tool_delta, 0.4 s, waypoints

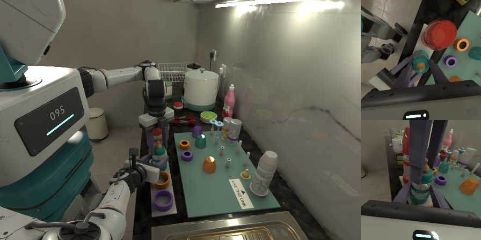R -76 532 581, 31 37 88, 94 0 -34, 55. L -77 481 579, 0 100 0, 75 0 66, 55. Base. Camera 589, 1 51 86, 100 -3 0

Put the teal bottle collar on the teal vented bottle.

R498500501500499499490 L500500500500500497511 B499500500
